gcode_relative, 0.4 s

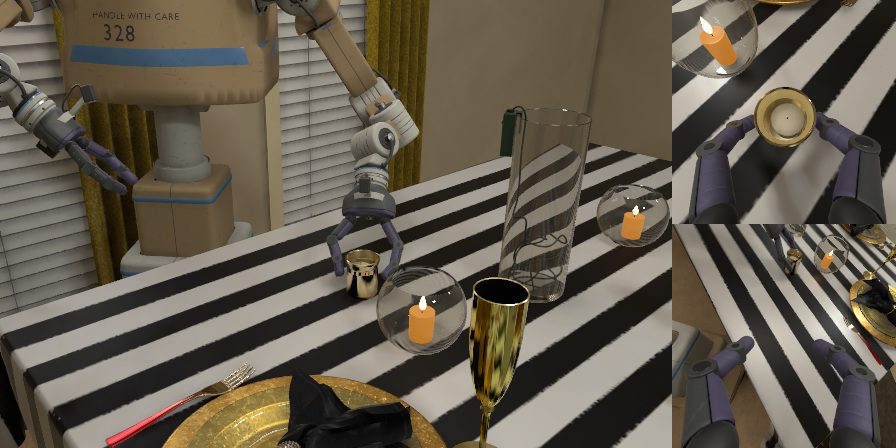R 416 51 197, -4 74 -68, 96 21 17, 69, tips 0 -43 146, 0 42 146. L 387 435 43, 68 -3 -73, -5 -100 0, 61, tips 0 40 146, 0 -37 146. Camera 1322 476 535, -91 -9 -40, -9 100 0

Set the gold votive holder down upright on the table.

T1 G91 G1 X0.0 Y0.0 Z0.0 A0.0 B0.0 C0.0 S69.8
T2 G91 G1 X-14.9 Y1.3 Z17.1 A0.0 B0.0 C0.0 S84.5
T2 M100 (thumb) 0.0 12.6 -0.8
T2 M100 (index) 0.0 -12.2 0.0
